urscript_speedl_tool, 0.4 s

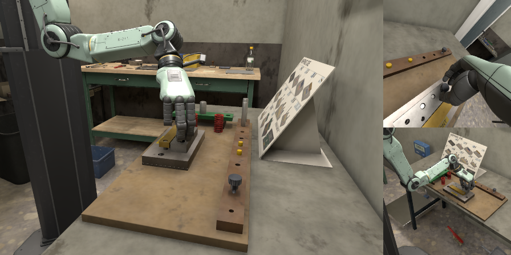R -21 225 614, 0 100 0, 20 0 -98, 31, tips 19 31 149, 31 81 150, 8 81 150, -13 49 79. Base. Camera 321, 0 33 94, 100 -2 0

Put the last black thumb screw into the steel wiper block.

speedl(in_tool([0.029, 0.084, -0.065, 0.00, 0.00, -0.25]), a=5)
rq_move(181)
set_thumb([-0.001, -0.002, 0.000])
set_index([0.000, 0.005, 0.000])
set_middle([0.000, 0.003, 0.000])
set_ring([0.000, 0.000, 0.000])
set_base([0.000, 0.000, 0.000])
